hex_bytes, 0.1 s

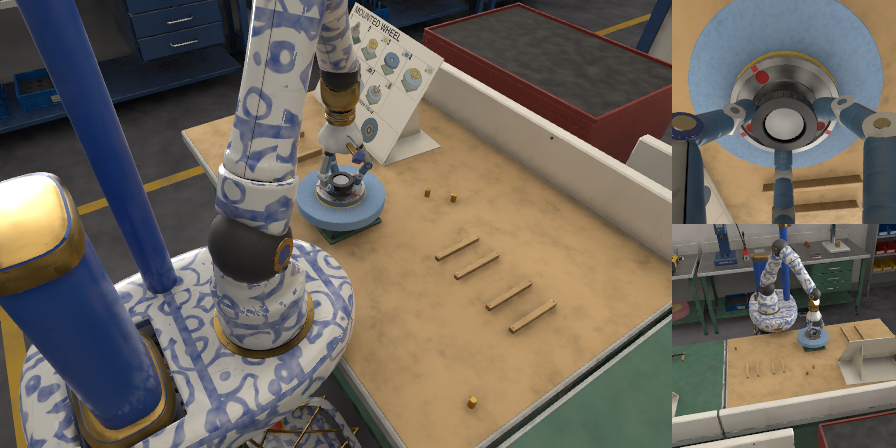R 9 647 806, 1 100 0, -99 1 13, 52, tips 0 -35 146, 32 18 146, -26 15 146. Base. Camera 759, 0 70 72, 100 0 0

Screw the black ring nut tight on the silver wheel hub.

8008008008057FDA84BD2800800800800800800800800800800800800
